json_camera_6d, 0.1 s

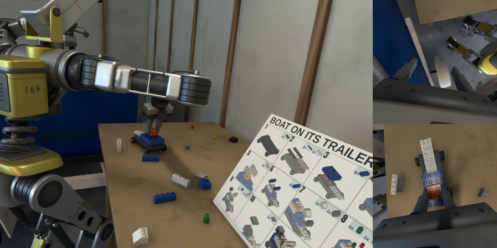R -138 25 1086, -27 82 51, 81 -10 58, 30. L -543 -279 1199, -8 96 27, -3 27 -96, 86. Base. Camera 419, 9 -96 -27
{"right": {"position": [-0.138, 0.025, 1.086], "rotation": [-0.524, -0.568, 0.635, 0.808, -0.097, 0.581], "gripper": 0.030}, "left": {"position": [-0.543, -0.279, 1.199], "rotation": [0.996, 0.089, -0.007, -0.031, 0.272, -0.962], "gripper": 0.086}, "base": [0.000, 0.000, 0.000]}

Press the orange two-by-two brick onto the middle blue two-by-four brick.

{"right": {"position": [-0.139, 0.028, 1.087], "rotation": [-0.525, -0.567, 0.635, 0.808, -0.098, 0.581], "gripper": 0.021}, "left": {"position": [-0.543, -0.279, 1.199], "rotation": [0.996, 0.089, -0.007, -0.031, 0.272, -0.962], "gripper": 0.086}, "base": [0.000, 0.000, 0.000]}
